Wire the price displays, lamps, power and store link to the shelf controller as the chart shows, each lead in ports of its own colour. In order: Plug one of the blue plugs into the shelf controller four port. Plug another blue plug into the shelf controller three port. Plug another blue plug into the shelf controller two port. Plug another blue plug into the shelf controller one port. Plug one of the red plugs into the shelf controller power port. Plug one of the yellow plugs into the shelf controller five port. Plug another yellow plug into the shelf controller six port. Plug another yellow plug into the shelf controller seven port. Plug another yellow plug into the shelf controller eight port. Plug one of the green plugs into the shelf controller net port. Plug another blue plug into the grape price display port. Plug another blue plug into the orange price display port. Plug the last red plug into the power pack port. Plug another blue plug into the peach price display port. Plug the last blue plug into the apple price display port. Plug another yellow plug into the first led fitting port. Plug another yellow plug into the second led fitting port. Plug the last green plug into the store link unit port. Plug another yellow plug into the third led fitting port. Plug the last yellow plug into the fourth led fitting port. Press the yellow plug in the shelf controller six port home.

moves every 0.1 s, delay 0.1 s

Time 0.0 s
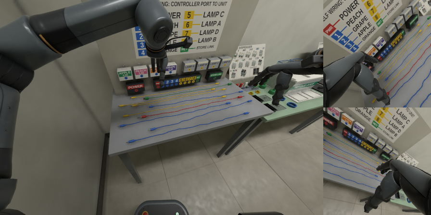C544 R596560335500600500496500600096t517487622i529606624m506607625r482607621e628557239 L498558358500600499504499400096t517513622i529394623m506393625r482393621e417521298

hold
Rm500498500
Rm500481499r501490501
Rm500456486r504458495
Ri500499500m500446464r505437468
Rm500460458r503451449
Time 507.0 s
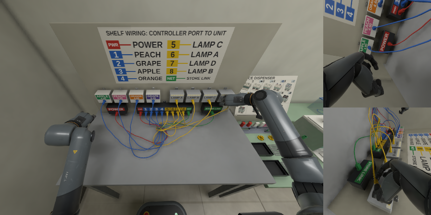C544 R600615381515566574401509512001t518532608i525556608m506545563r486544556e610597260 L394621335447581525480517403016t517476608i526432609m506456575r487460566e427623224

Rt503520490i498481486 L499500500
Rt503520489
hold
hold
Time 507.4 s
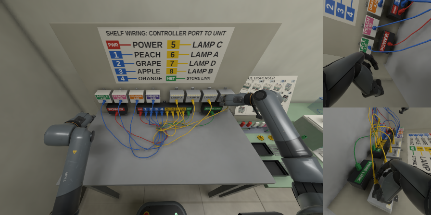C544 R600615381515566574401509512001t517533608i525556609m506545563r486544556e610597260 L394621335447581525480517403016t517476608i526432609m506456575r487460566e426623223

R500499504
R500499505
hold
L500501502
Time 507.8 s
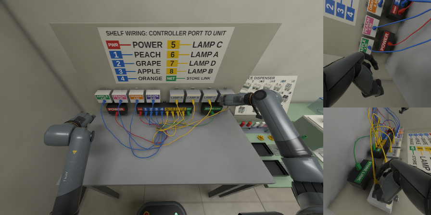C544 R600615381515566574401509512001t517533608i525556609m506545563r486544556e609597260 L394621335447581525480517403016t517476608i526432609m506456575r487460566e426623224

hold
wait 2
R500500503501500500500
R501500503502500500500
R501500506
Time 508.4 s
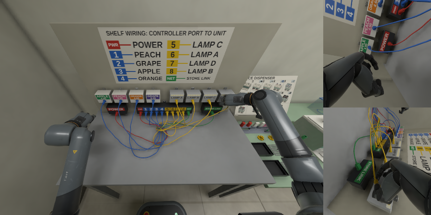C544 R600615381515566574401509512001t517533608i525556609m506545563r486544556e609597260 L394621335447581525480517403016t517476608i526432609m506456575r487460566e426623224

R501499508
R501499510
R501500512 L501501502
hold
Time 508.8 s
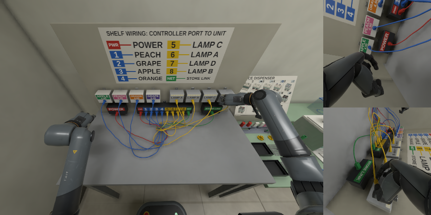C544 R601614382515565575401509512001t517533608i525556609m506545563r486544556e609597261 L394621336447581525480517404016t517476608i526432609m506456575r487460566e427623224

hold
hold
hold
hold
R500500501
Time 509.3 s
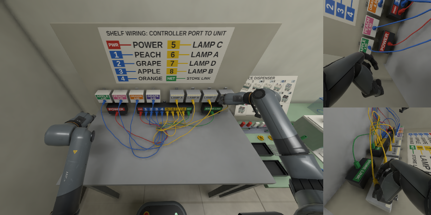C544 R601614383515565575401509512001t517533608i525555609m506545563r486543556e609597262 L394621335447581525480517404016t517476608i526432609m506456575r487460566e427623224

R499500498
R499500496
R499500495500499500500t504519490i499483488
Rt504520489i499483487
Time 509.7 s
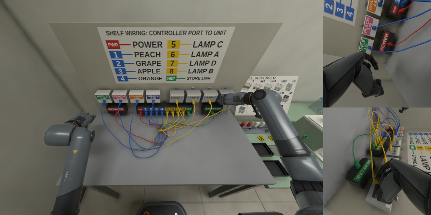C544 R600614382515564575401509512001t516533608i525555609m506545563r486543556e609597260 L394621335447581525480517403016t517476608i526432609m506456575r487460566e426623223

Rt505521488i499482486
hold
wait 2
R499500501
R499500505
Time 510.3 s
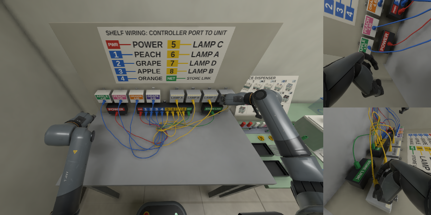C544 R600614382514564575401509511001t516533608i525555609m506545563r486544556e609597260 L394621335447581525480517403016t517476608i526432609m506456575r487460566e426623223

R500499505
hold
R500500505 L499501501
hold
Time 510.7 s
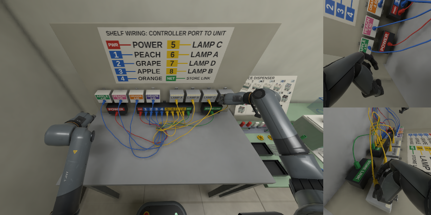C544 R600614383514565575401509511001t516533608i525555609m506545563r486544556e609597262 L394621335447581525480517403016t517476608i526432609m506456575r487460566e427623224

R499500504
hold
hold
R499500502t502511494i499490494
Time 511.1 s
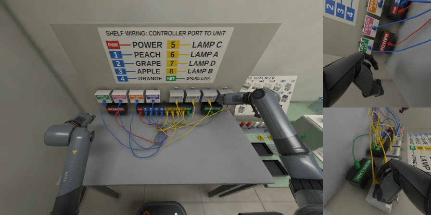C544 R600614383514565575401509511001t516532608i525555609m506545563r486544556e609597262 L394621335447581525480517404016t517476608i526432609m506456575r487460566e426623224

R499500500t500500501i500499500
R499500500t500499500i500501500
R500500500t500498500i500502500
R500498497t500498500i500503500 L501500501
